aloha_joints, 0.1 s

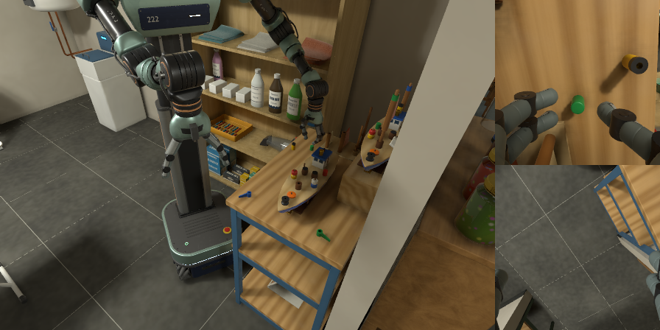R joints 46 -18 63 -13 -110 -82, 614 -88 350, 0 0 -100, 0 100 0, 126, tips 0 -75 146, 12 74 147, -12 74 147. L joints -26 45 84 46 -58 15, 270 508 71, 3 1 -100, -94 -33 -3, 36, tips 0 27 145, 12 -26 146, -12 -26 146. Torso joints 929. Base. Camera 1173 -185 785, -73 30 -62, 39 92 0
[-0.448, 0.779, 1.474, 0.810, -1.018, 0.261, 0.28, 0.000, 0.027, 0.145, 0.012, -0.026, 0.146, -0.012, -0.026, 0.146, 0.798, -0.308, 1.102, -0.227, -1.916, -1.425, 1.00, 0.000, -0.075, 0.146, 0.012, 0.074, 0.147, -0.012, 0.074, 0.147, 0.929, 0.000, 0.000, 0.000]

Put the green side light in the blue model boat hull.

[-0.421, 0.760, 1.372, 0.834, -0.973, 0.186, 0.29, 0.000, 0.027, 0.145, 0.012, -0.026, 0.146, -0.012, -0.026, 0.146, 0.798, -0.306, 1.102, -0.226, -1.916, -1.425, 1.00, 0.000, -0.075, 0.146, 0.012, 0.074, 0.147, -0.012, 0.074, 0.147, 0.929, 0.000, 0.000, 0.000]
